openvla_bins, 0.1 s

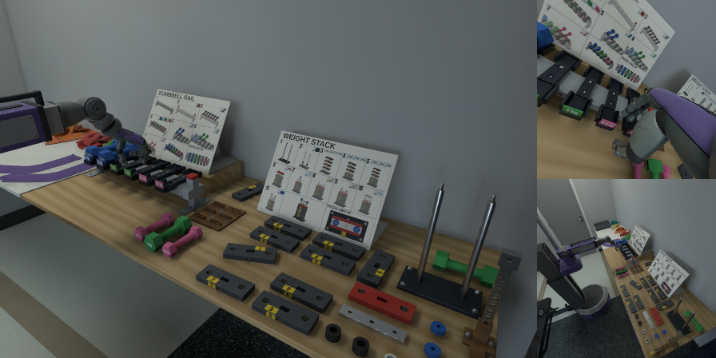R -456 -59 1199, -3 90 42, 75 -26 61, 42, tips 15 19 122, 24 76 123, 7 76 123, -9 32 78, -18 32 70. Base. Camera 630, 2 -91 -41

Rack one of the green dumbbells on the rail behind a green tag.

140 138 116 127 150 138 115 128 128 128 128 128 128 128 128 128 128 128 128 128 128 128 128 128 128
